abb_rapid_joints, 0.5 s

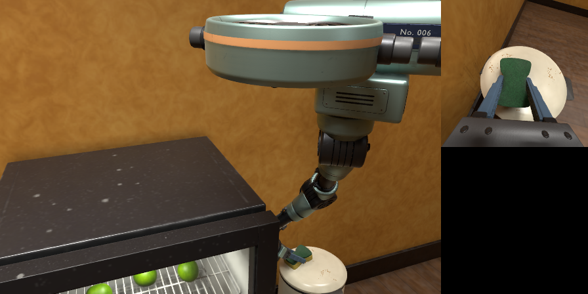R joints 78 42 -122 53 21 -85 -36, 202 -340 403, -49 -62 -62, -82 57 7, 45. Torso joints 396. Camera -25 777 1330, 40 -83 -40, -90 -43 -1
MoveAbsJ [77.9,42.3,-121.8,53.2,21.0,-85.2,-35.5], vmax, fine, tool0;
g_MoveTo 45.2;
Set_torso [395.9];

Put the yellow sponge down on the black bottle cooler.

MoveAbsJ [79.4,37.7,-121.5,56.4,18.5,-92.4,-23.0], vmax, fine, tool0;
g_MoveTo 43.0;
